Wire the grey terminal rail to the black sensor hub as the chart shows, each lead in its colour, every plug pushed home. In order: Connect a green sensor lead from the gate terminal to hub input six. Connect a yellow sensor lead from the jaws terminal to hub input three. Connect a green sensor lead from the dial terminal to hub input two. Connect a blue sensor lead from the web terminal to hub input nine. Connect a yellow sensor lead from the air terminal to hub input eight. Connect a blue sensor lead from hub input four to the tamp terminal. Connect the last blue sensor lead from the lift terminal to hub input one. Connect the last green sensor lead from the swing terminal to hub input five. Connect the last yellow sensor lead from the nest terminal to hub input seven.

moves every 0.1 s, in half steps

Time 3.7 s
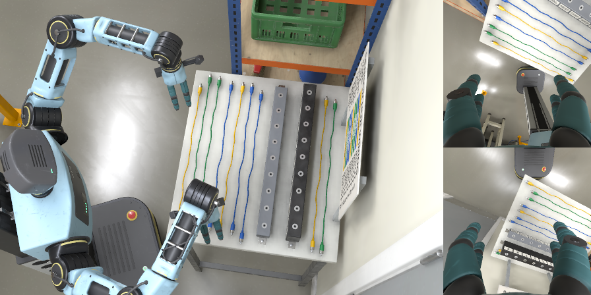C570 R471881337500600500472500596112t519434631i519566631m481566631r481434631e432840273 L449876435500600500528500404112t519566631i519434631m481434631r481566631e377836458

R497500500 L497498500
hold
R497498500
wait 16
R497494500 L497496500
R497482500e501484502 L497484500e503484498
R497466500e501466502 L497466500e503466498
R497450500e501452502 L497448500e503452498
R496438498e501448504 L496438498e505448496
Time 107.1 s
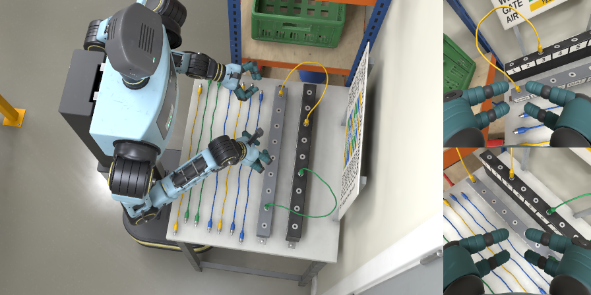C570 R509912392546585526560492421020t519482609i519518609m481518609r481482609e421896348 L511919454588546491472537412020t519518609i519482609m481481609r481518609e391870472

R462530458494482522500 L488524494525500538500e514518499
R462528458496482518500 L488524497524500540500e517522500
R463526460497480517500 L484524499524500540500e521524495
R463524460499480516500 L484522502523500538500
R462524458501478514500 L481524501523502538500
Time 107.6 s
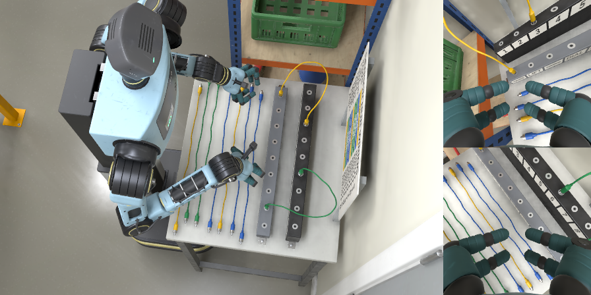C570 R500918383530591530572499431020t519482609i519518609m481518609r481482609e418895340 L508925454571571502459543420020t519518609i519482609m481481609r481518609e395874470

R461526457499478513500 L479524505525506538500
R458526456497476512500 L478524506524510537500
R457528457497474512500 L475524510521516536500
R455528456495474511500 L474524512519520536500
R457530457493476510500 L473522514516526533500
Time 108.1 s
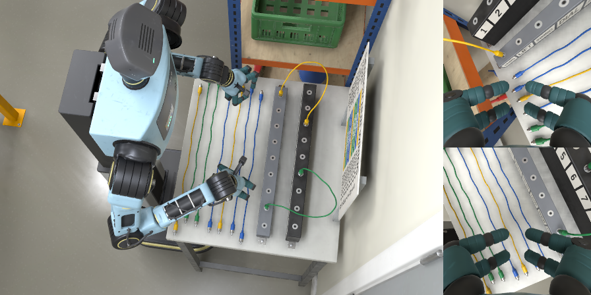C570 R490925373515593533584505447020t519482609i519518609m481518609r481482609e412892330 L502931456549587510439542433020t519518609i519482609m481481609r481518609e401880470

R456528460491476509500 L473522514514530529500
R459528463492478506500 L473518517510534527500
R462526468491478504500 L473516517506536525500
R464524471490480503500 L476514518502538523500
R467522475490482500500 L477512519499540523500
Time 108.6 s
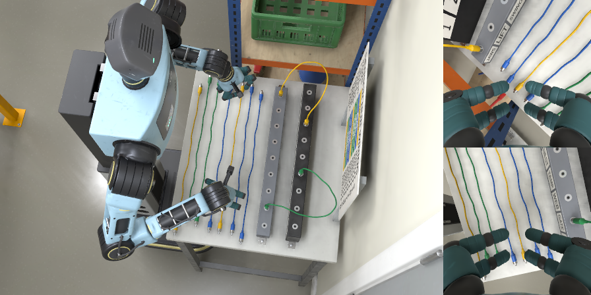C570 R481931365507596528592505462020t519482609i519518609m481518609r481482609e407887322 L496936459533594504416532457020t519518609i519482609m481481609r481518609e405881480

R468522476490484500500 L477512519498540521500
R468522476490486500500 L477512519498540521500
R469524478490486500500 L475514520498540521500
R466528478487484499500 L473516520500540520500
R463532480487484499500 L470520520501540522500
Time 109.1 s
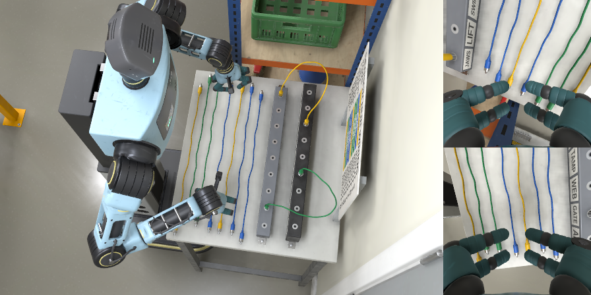C570 R473937360504598520596501473020t519482609i519518609m481518609r481482609e402882317 L490939464517598495402516486020t519518609i519482609m481481609r481518609e409880493

R460536482486484501500 L466524522503538520500
R457540485484486502500 L464530521505536521500
R457544489481488501500 L461536521507532517500
R460546492480490503500 L463540517508524514500
R463544497482492503500 L465540513507518510500
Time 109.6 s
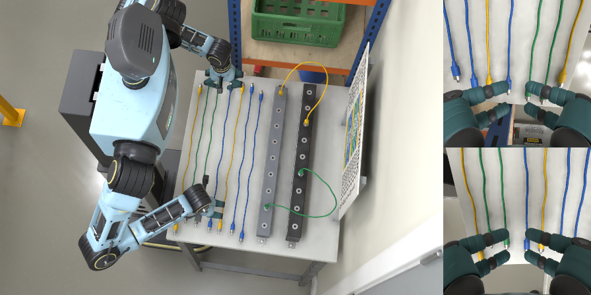C570 R464947356502600507598499483020t519482609i519518609m481518609r481482609e398879315 L481947468503600498401503511020t519518609i519482609m481481609r481518609e412877501

R468538501485494503500 L470536510506510508500
R475532503487496502500 L475530506504506505500
R485518503491498501500 L485518503
R494508502 L493508500
hold
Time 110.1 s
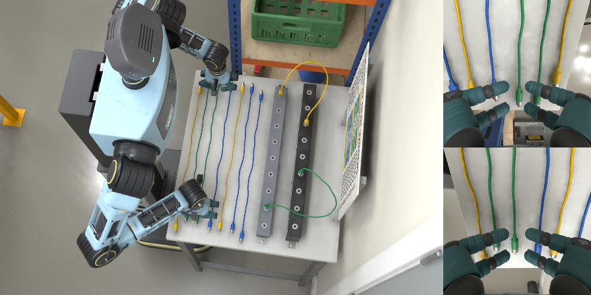C570 R460952357500600500599500485020t519482609i519518609m481518609r481482609e397879317 L477952469500600500401500515020t519518609i519482609m481481609r481518609e411876502

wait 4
R501500502 L501500502
hold
hold
hold
R497512500 L499514498502500499500
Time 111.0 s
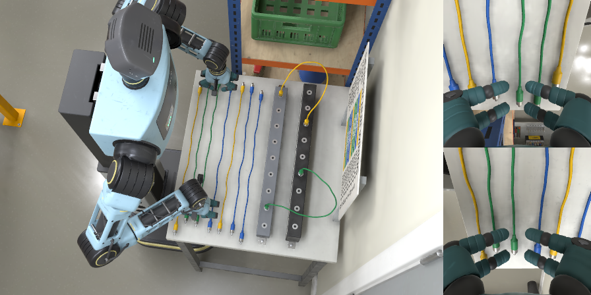C570 R460952357500600500599500485020t519482609i519518609m481518609r481482609e397880317 L477952470500600500401500515020t519518609i519482609m481481609r481518609e411876502

R497524500500502500500 L499530498
R497532500 L499540498
R500534500 L500538500
R500530500 L500530500
R503524500 L503522500
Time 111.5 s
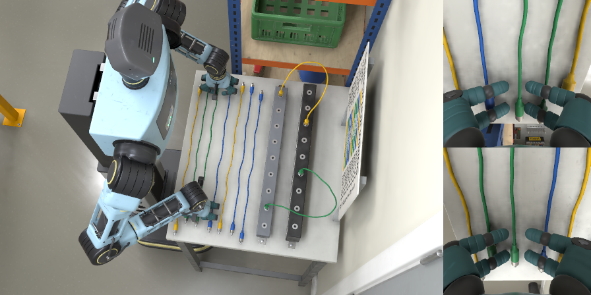C570 R460959357500600500599500484020t519482609i519518609m481518609r481482609e397881319 L477960469500600500401500515020t519518609i519482609m481482609r481518609e412878500

R504518499 L503512500500498500500
R507514500
R507510500m500501500 Lr500501501
Rt500504501i500496501m500496501r500504501 Lt500496501i500504501m500504501r500496501
hold
